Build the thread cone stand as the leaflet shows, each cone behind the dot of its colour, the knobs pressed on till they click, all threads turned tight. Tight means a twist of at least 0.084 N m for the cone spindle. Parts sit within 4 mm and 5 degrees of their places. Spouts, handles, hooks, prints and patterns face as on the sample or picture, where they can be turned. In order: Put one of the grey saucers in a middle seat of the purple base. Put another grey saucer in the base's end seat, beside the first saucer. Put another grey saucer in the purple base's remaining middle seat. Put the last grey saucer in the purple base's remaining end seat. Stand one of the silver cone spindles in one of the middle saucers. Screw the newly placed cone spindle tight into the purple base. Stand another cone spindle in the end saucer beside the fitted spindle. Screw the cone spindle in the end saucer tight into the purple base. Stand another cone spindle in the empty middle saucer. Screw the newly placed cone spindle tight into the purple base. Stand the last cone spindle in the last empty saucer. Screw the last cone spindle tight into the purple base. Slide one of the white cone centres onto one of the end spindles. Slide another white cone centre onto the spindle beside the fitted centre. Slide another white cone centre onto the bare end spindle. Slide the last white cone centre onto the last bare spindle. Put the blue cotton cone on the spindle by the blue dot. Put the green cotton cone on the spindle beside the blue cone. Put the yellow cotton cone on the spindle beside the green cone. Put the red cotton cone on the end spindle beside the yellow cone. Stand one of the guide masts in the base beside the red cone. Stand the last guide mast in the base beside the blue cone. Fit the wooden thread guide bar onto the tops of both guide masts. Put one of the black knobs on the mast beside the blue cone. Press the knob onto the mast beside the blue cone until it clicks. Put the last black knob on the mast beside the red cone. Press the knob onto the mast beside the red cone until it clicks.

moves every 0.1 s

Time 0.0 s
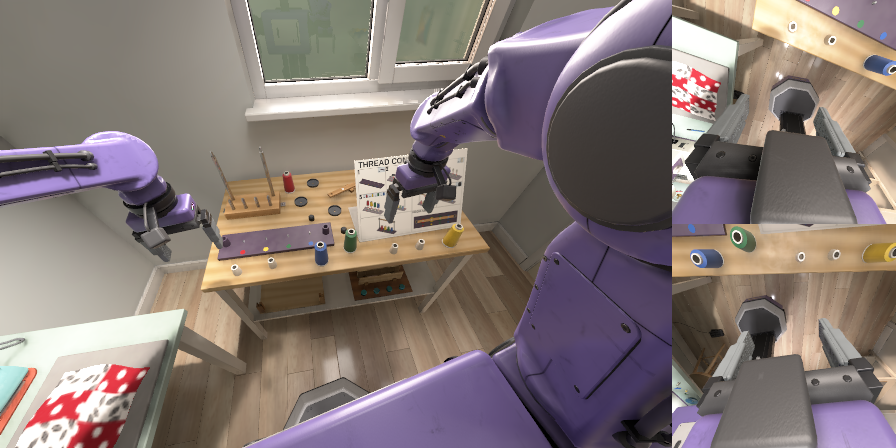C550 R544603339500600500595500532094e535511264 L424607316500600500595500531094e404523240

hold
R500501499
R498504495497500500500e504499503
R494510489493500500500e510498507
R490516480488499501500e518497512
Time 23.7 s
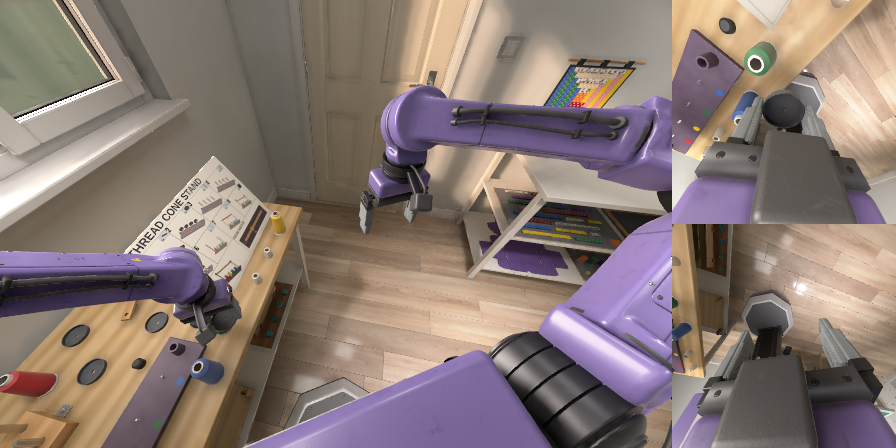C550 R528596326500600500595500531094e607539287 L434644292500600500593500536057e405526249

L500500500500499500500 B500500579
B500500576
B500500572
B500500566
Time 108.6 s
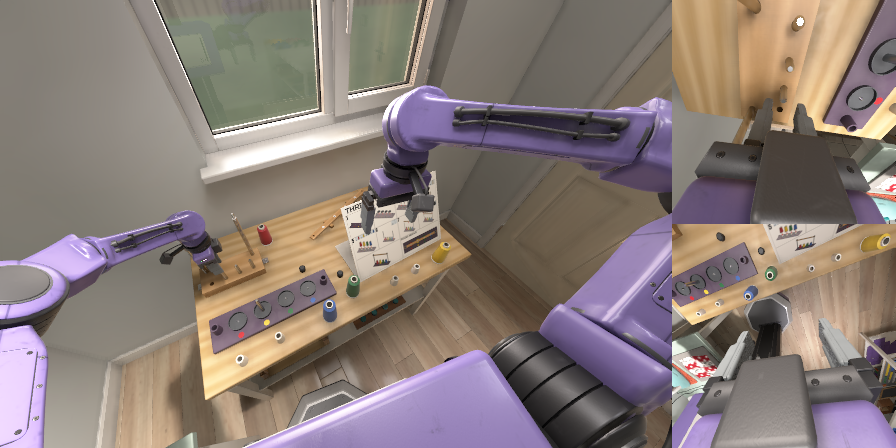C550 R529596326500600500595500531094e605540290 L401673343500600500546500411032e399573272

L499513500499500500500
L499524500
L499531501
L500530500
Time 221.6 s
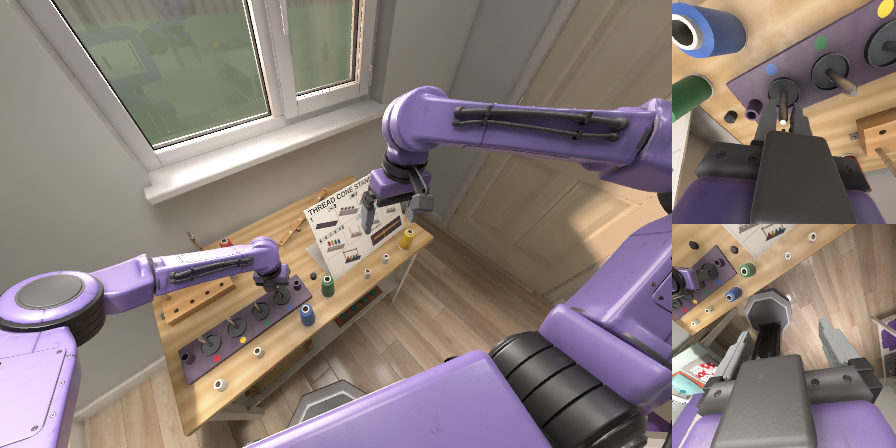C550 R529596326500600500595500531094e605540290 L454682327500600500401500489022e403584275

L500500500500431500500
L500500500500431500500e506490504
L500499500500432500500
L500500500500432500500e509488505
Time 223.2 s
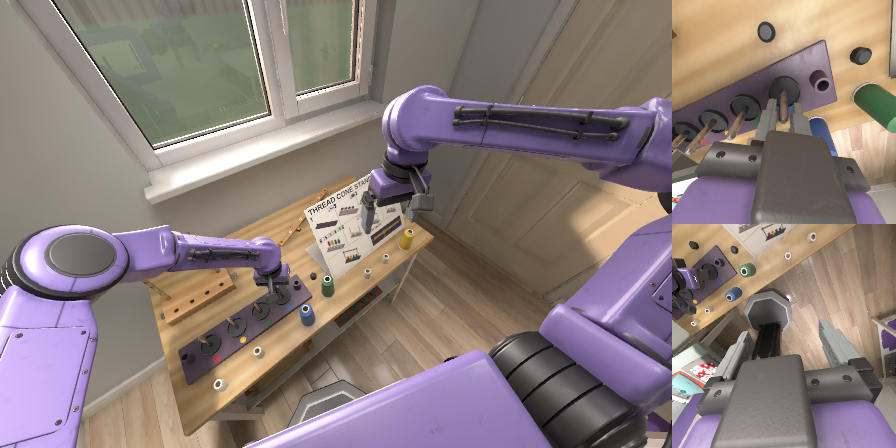C550 R529596326500600500595500531094e605540290 L454682327500600500600500506022e419566281

L500500500500431500500
L500500500500432500500e522487503
L499499500500432500500
L499500500500432500500
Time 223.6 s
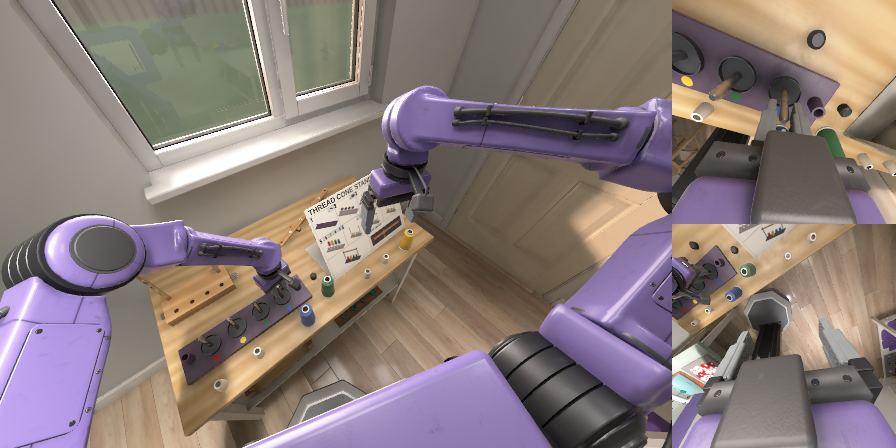C550 R529596326500600500595500531094e605540290 L454682327500600499558500582022e426561282

L500500500500431500500e524490501
L500500500500431500500
L500499500500431500500
L499499500500432500500
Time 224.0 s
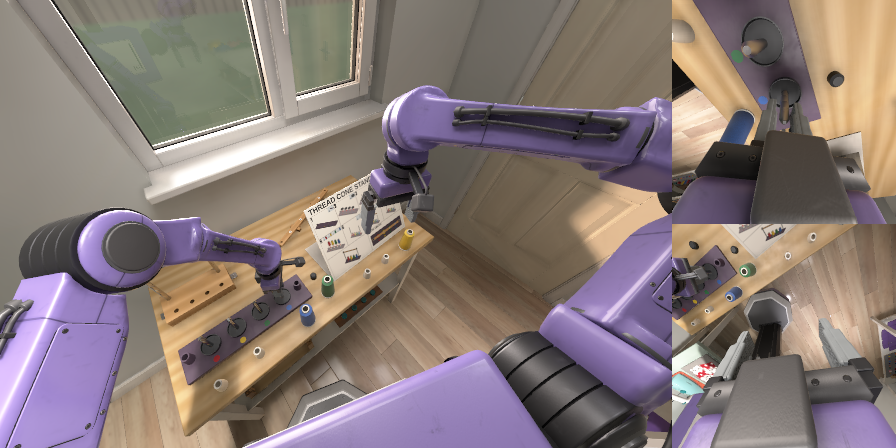C550 R529596326500600500595500531094e605540290 L454682327501600500481500598022e435558282

L500500500500432500500e525494499
L500500500500432500500
L500500500500444500500
L499499501500465501500
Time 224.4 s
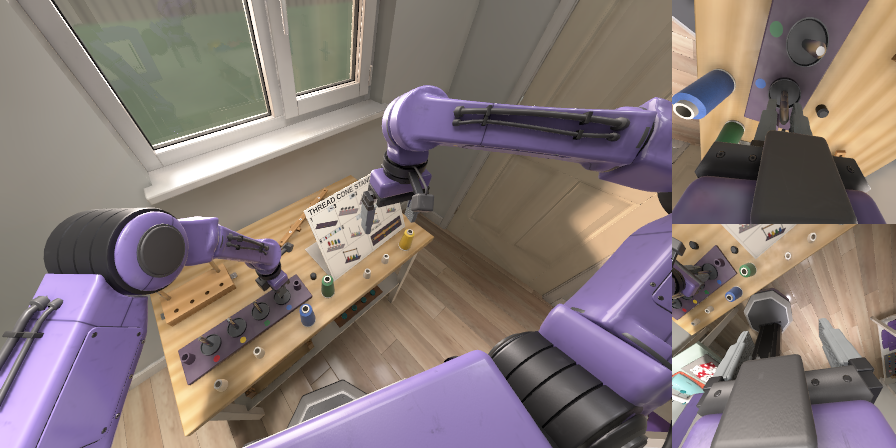C550 R529596326500600500595500531094e605540290 L454682327501600500421501561022e443556282

L500500500
L500500500500495500500
hold
hold
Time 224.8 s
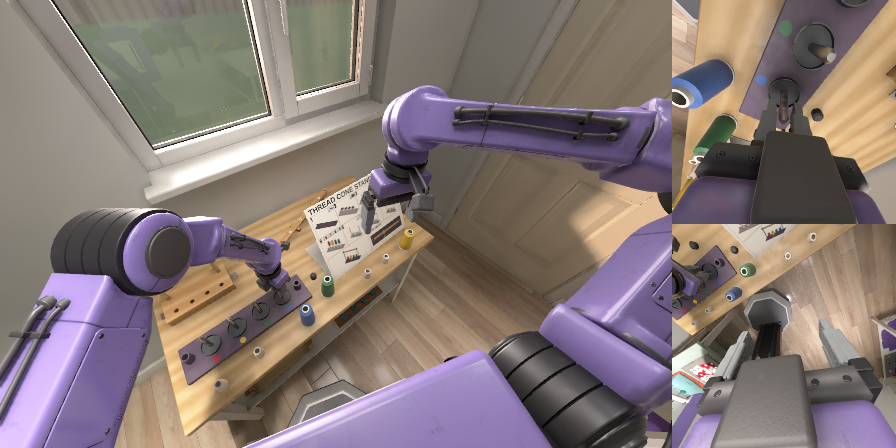C550 R529596326500600500595500531094e605540290 L454682327500600500416500554022e445556282

L500500500500501500478
hold
hold
hold
L500500500500503500500
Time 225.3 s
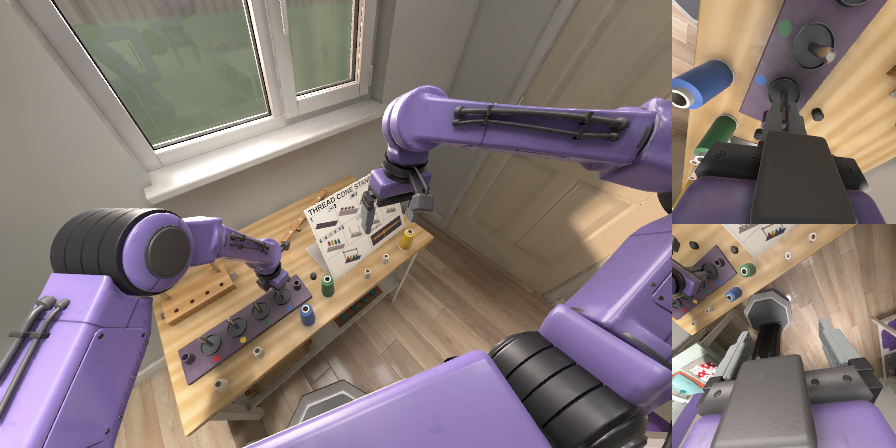C550 R529596326500600500595500531094e605540290 L454682327500600500416500555011e445556282

L500500499500522500500e490501501
L500500499500543500500
L500500499500560500500
L500500499500566500500e474505501
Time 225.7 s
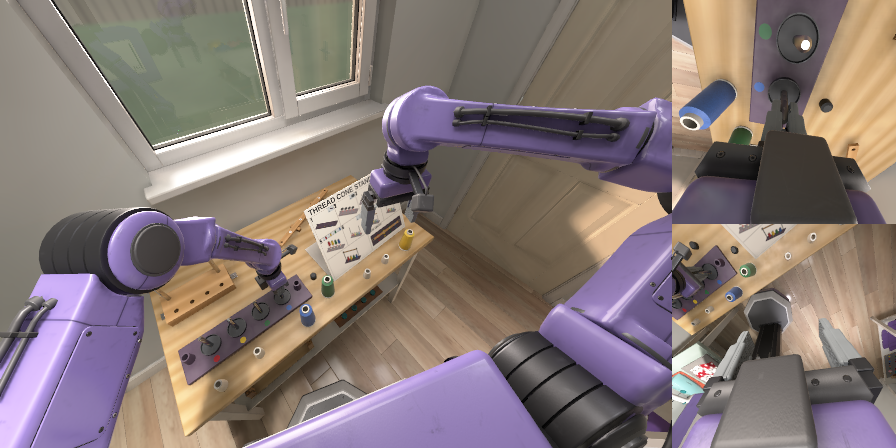C550 R529596326500600500595500531094e605540290 L454682327500600500443500582011e441557282

L500500499500568500500
L500500499500568500500
L500500499500569500500e472510500
L500500499500569500500
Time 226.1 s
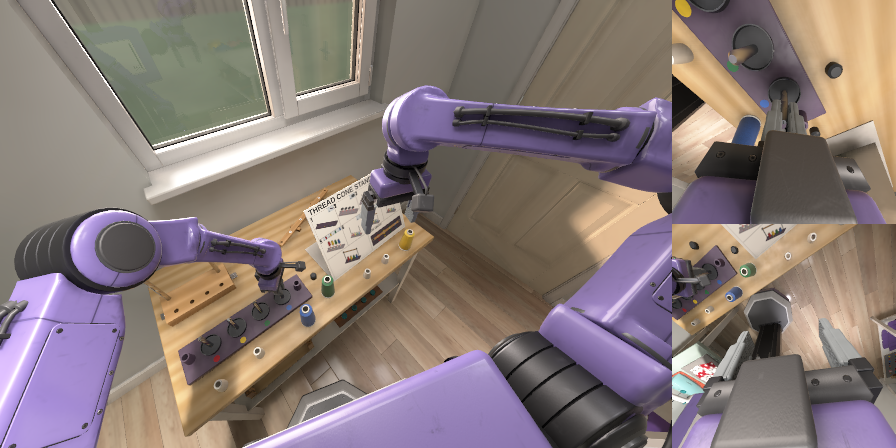C550 R529596326500600500595500531094e605540290 L454682327500600500519500598011e432559282

L500500499500569500500
L500500499500568500500e473514498
L500500499500568500500
L500500499500568500500
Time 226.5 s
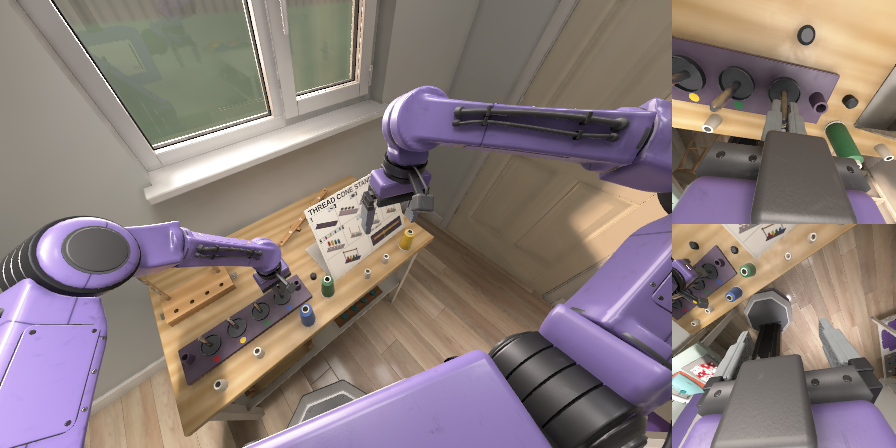C550 R529596326500600500595500531094e605540290 L454682327500600500583500555011e423563281

L500500499500569500500
L500500499499569500500e478517496
L500500499500569500500
L500500499500568500500
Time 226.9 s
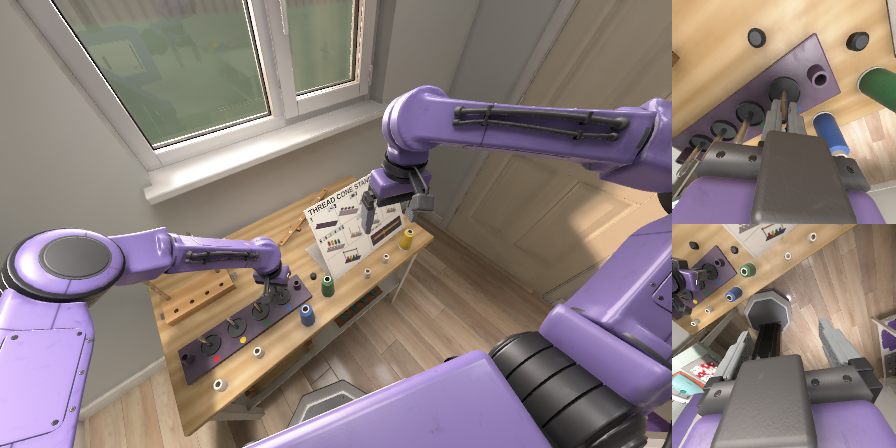C550 R529596326500600500595500531094e605540290 L454682327500600500598500479011e416568280

L500500499500568500500e482516495
L500500499500568500500
L500500499500569500500e484518495
L500500499500569500500
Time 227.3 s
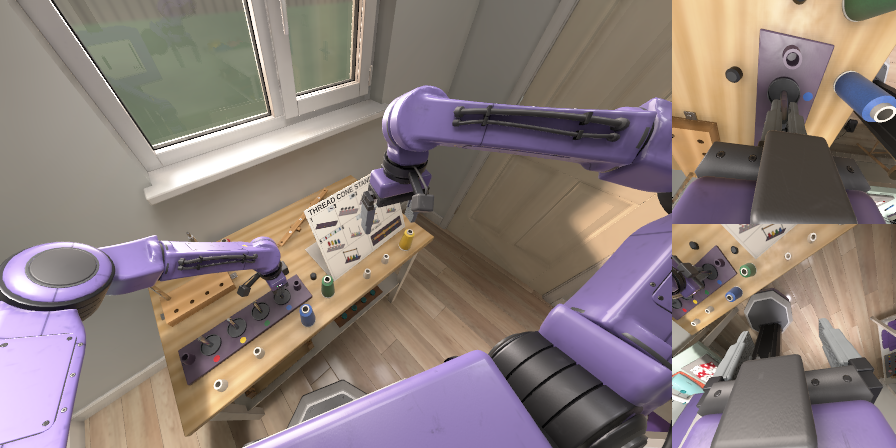C550 R529596326500600500595500531094e605540290 L454682327500600500553500415011e411573279

L500500499500569500500e488515495
L500500499500568500500
L500500499500568500500e489515496
L500500499500569500500
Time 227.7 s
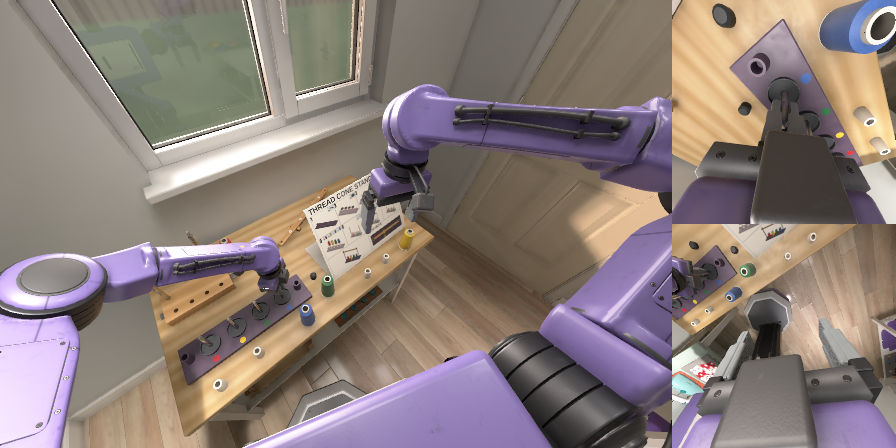C550 R529596326500600500595500531094e605540290 L454681327500600500477500403011e407577277

L500500499500569500500e491515495
L500500499500569500500
L500500500500568500500e493512495
L500500500500569500500
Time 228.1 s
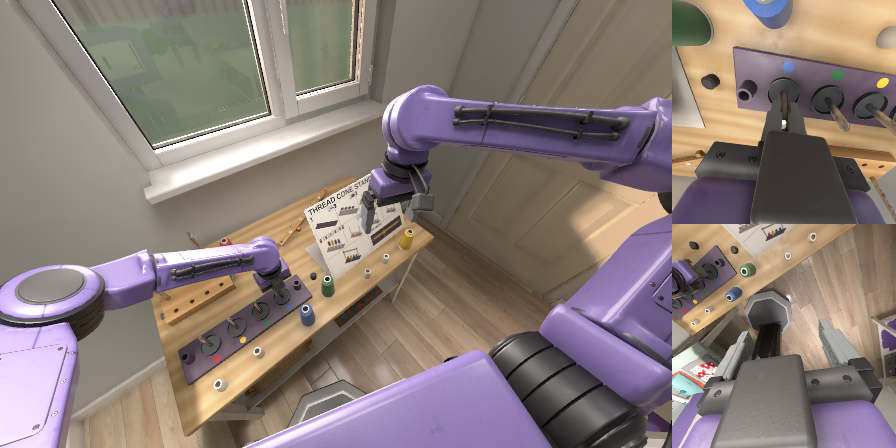C550 R529596326500600500595500531094e605540290 L454682327500600500414500449011e404582275

L500500500501569500500e493513495
L500500500501569500500
L500500500501569500500e495513496
L500500500500569500500
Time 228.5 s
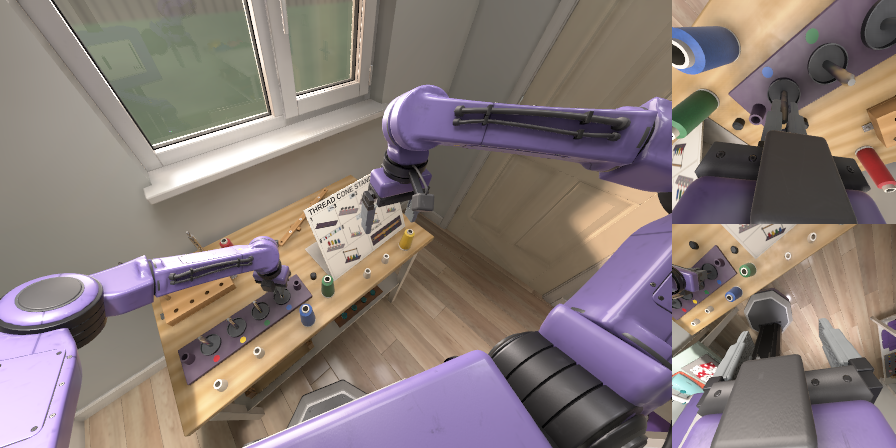C550 R529596326500600500595500531094e605540290 L454682327500600500403500526011e403586274

L500500500500569500500e495510495
L500500499500565500500
L500500499500546500500
L500500499500525500500
